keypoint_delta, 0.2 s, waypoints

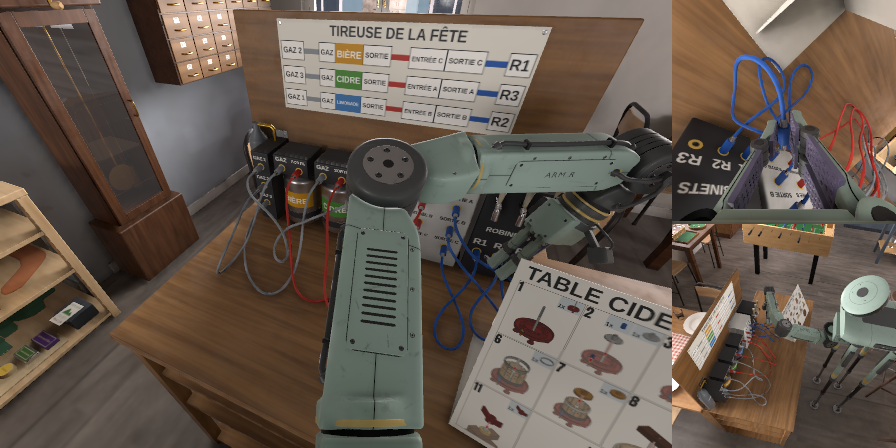R 323 406 378, -39 92 7, -89 -35 -30, 15. Base. Camera 564, 0 63 78, 100 0 0

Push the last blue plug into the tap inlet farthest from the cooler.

R547532487481488527507496549 B500500500
